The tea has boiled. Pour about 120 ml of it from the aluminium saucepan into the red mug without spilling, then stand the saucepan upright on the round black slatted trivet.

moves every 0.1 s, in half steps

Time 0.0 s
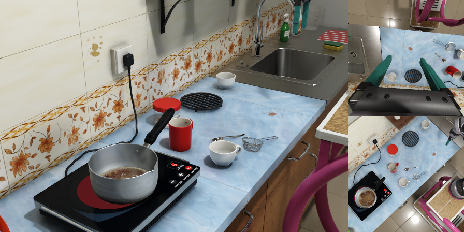C525 R618597647500600500445500416080e653476577

R500498498
R494498492500502500500
R484498482498506500500
R471498466494510499500
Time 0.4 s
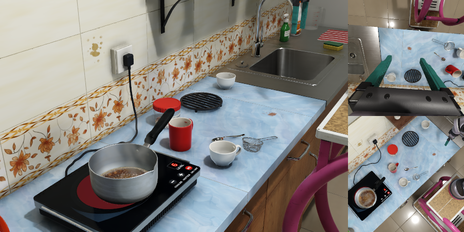C525 R616597645500600499443499418080e652476576

R458500455492514500500
R442500441490520500500
R429502429488524499500
R420502421485528501500
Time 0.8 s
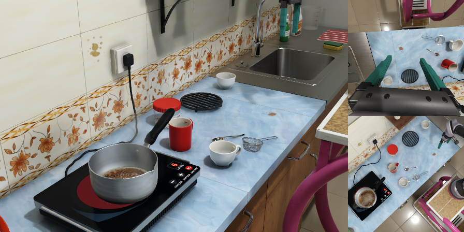C525 R603598633500600491432494427080e650476576

R417502418484530500500
R416502416484530500500
R416506416484528500500
R416506416484528500500
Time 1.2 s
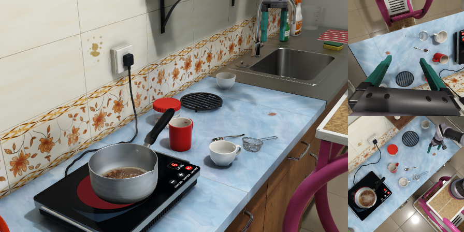C525 R586599617498598480418487444080e645477577

R416506416484530500500
R416506416484530500500
R416508416484530500500
R414510415484528500500
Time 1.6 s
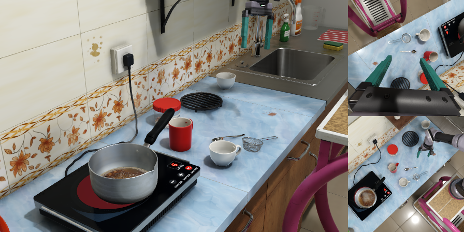C525 R568601600493595470408483464080e638479579

R413510417484528500500
R415510419484530500500
R415512419485530501500
R415514419485530501500
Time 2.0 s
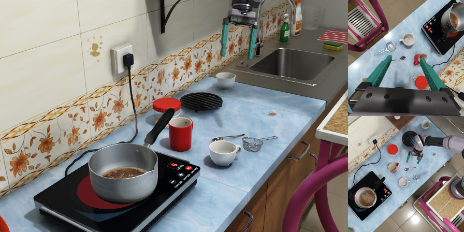C525 R550603584487592462403481486080e629482581

R415516418485528501500
R415516419483528502500
R414518421485530503500
R416520424485530501500
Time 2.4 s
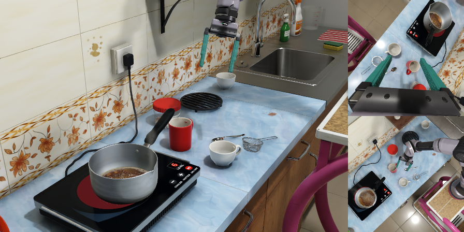C525 R533607568479587456402481508080e618486582

R414520421485530501500
R416522422485530501500
R416524422485528501500
R416526424485528503500
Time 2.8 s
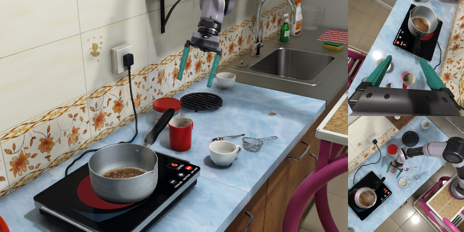C525 R515612552471583452406484529080e606492581

R415528426485530503500e440540500
R419530429485528501500
R421530429485526501500
R431528438487524501500
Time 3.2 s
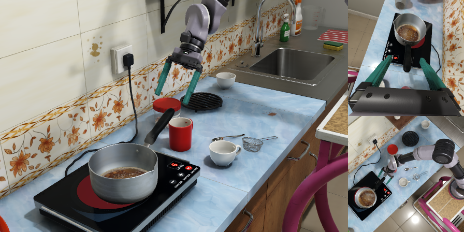C525 R499619537462578450413489548080e593500579

R442526449491522502500
R456520462493516502500
R469514474495510503500
R482508487498506501500
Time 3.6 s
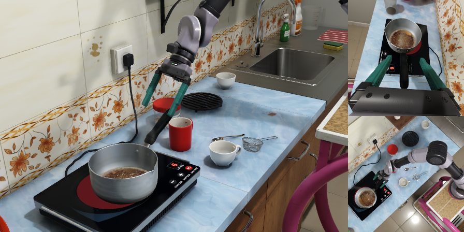C525 R490623530457575450418491557080e586507578

R494500492
hold
hold
R502498500
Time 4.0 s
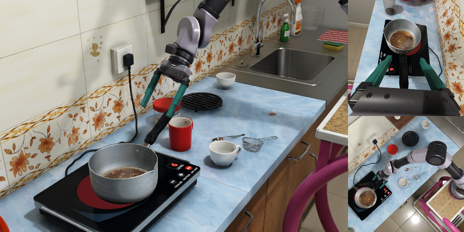C525 R490623529456575450419491558080e585507577

hold
hold
R502496499
hold
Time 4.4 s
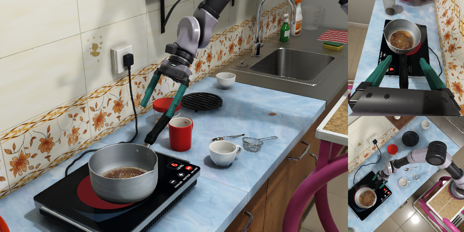C525 R490623529456575450419491558080e585507577

hold
hold
R499506496
R497516489500500500496
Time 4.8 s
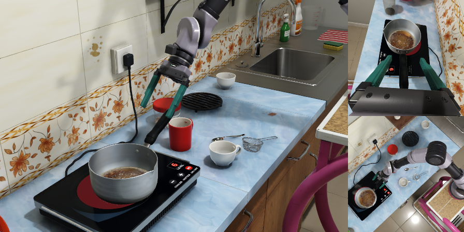C525 R489624529456575450419491558080e585508577

R492530484
R491540479500498500491
R487552478
R487556476500498500496
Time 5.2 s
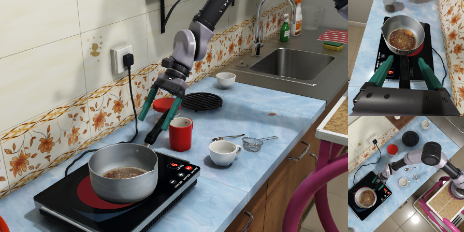C525 R487634525457575450418491557067e579514578

R490552481
R493544486500500502495
R496532491
R498522493
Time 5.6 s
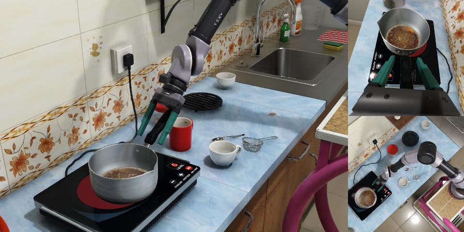C525 R485642522457575450418491557062e573523581

R499508496
hold
hold
R502498500500500500460
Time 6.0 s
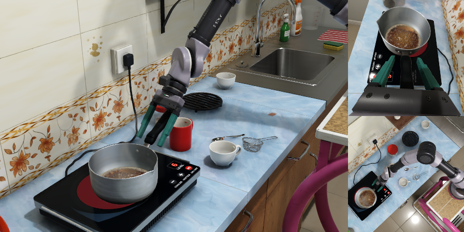C525 R485643522457575450418491557062e572524581

R502498499500500500460
R502498499500500500460
R502496499
hold
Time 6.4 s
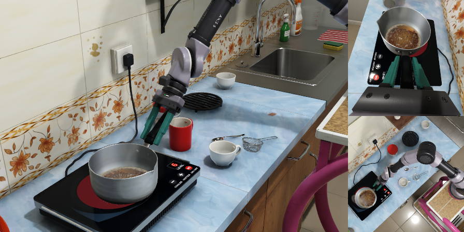C525 R485643522457575450418491557030e572524581

R502496500500500500465
hold
hold
hold
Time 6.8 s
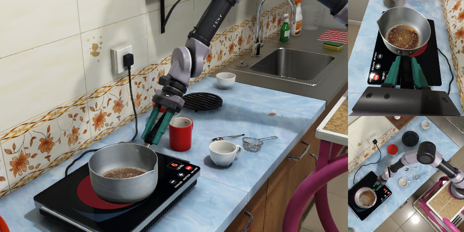C525 R485643522457575450418491557030e572524581

hold
hold
hold
hold
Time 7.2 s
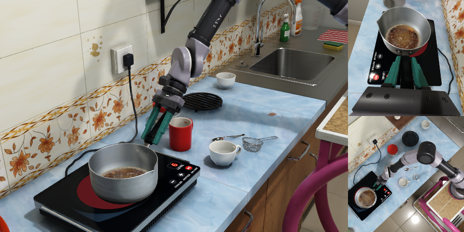C525 R485643522457575450418491557030e572524581

R502496499
hold
hold
R502486499
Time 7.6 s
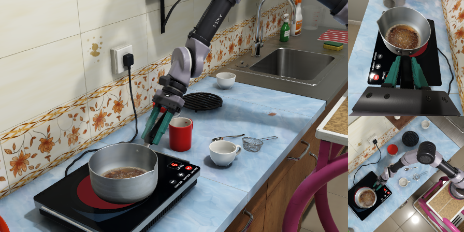C525 R485643522457575450418491557030e572524581

R502476499
R502462500
R503458503
R503448503
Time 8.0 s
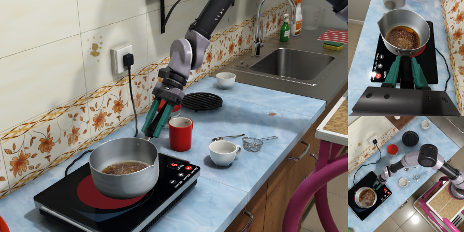C525 R485637522458576451418491556030e575519575

R504450507
R504460507
R502470507
R503484505
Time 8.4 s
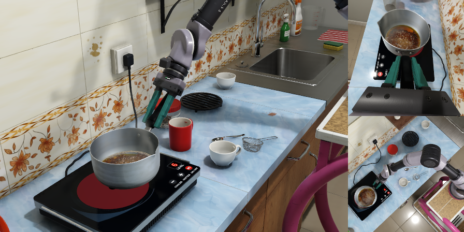C525 R486631524458576451418491556030e579514574

hold
R500492498495500505500
R500492498
hold
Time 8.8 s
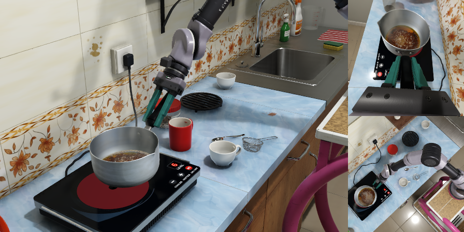C525 R486631525457575451418490557030e579513575

R500492498493500502500
R500492498
hold
hold
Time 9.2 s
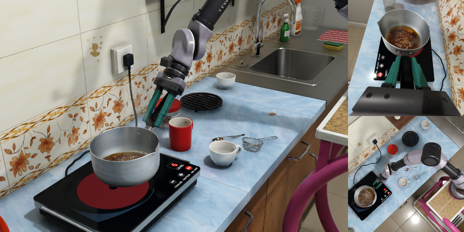C525 R486631524457575450418491557030e579514576

hold
hold
hold
R502492500
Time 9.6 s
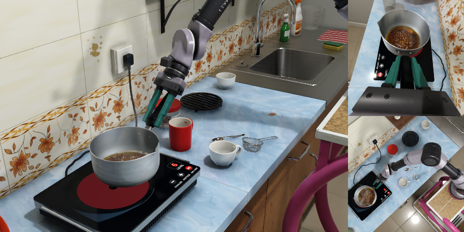C525 R486631524457575450418491557030e579514576

R503492503
R507488506497504503500
R512486511497506503500
R522482520495508503500
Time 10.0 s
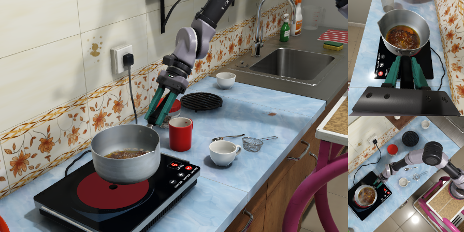C525 R488630526455575451420490559030e580512578

R528482527494510501500
R536480538496516501500
R541478541495518503500
R541482541495518503500
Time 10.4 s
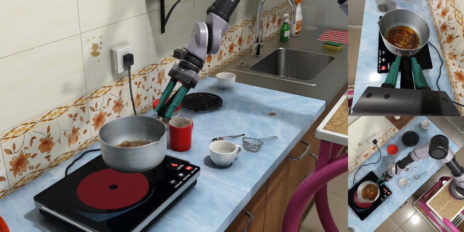C525 R495627534449575457428490569030e587509588

R540486537496516499500
R535482533494514501500e531532610
R536478540493520504500e537538612
R543476552495528505500e546548624
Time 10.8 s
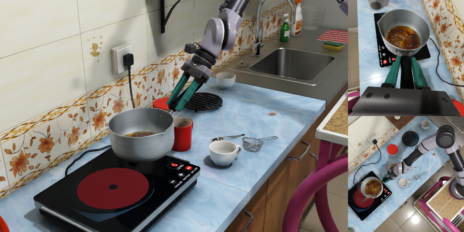C525 R503625542444575465439491579030e594513609

R555480561495532503500e551542613
R556482557495532503500e551530587
R554486556495534505500e546520565
R553488552497532503500e539510544
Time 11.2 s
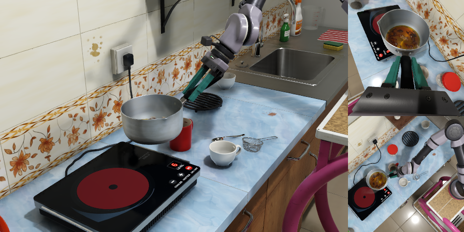C525 R514623555436575480461491592030e604517625

R550492549501530504500e531502526
R547492544505530505500e519492507
R544492540509528506500e508486492
R539490534513528507500e498478475
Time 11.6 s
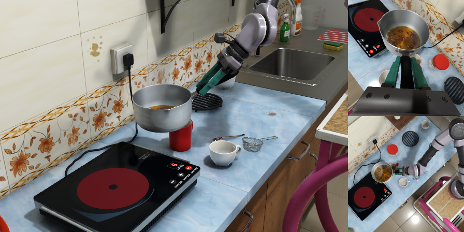C525 R523622565433574501483484597030e610513625

R536490531517526508500e489476462
R534490529518524509500e481474452
R533490526519524505500e477474443
R529492526519524505500e470476437
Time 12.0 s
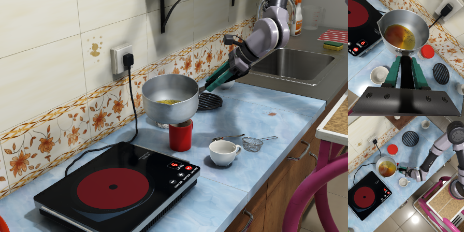C525 R530621572434571525504470595030e607507615

R527492525522522503500e465482434
R526494527524522504500e462488435
R524494527524522502500e460494435
R524496528522522501500e458500436
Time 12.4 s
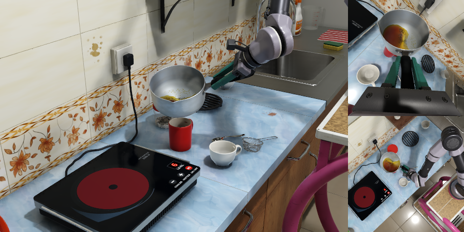C525 R535621578440565548520454587030e601503602

R526498529523520499500e461504441
R527500531523520499500e460508445
R527502531521520499500e462512452
R527502533517518498500e466514461
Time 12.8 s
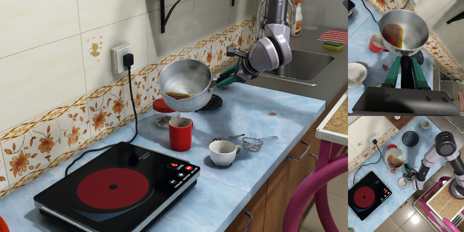C525 R540622584451558565531442575030e594504593

R527504531513516499500e472514471
R526504529510514500500e477512478
R521504522508510502500e480512483
R517502516504506501500
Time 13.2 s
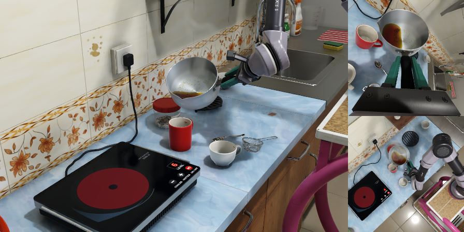C525 R545624590459555573537437568030e591506590

R512500511
R507496506503502503500
R502496500507502506500
R500494498507502506500
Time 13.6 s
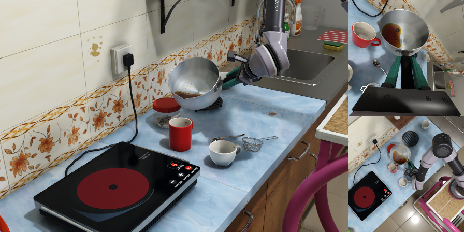C525 R546625591460554574538436567030e590506590

hold
R500492498505500503500
hold
R500494498
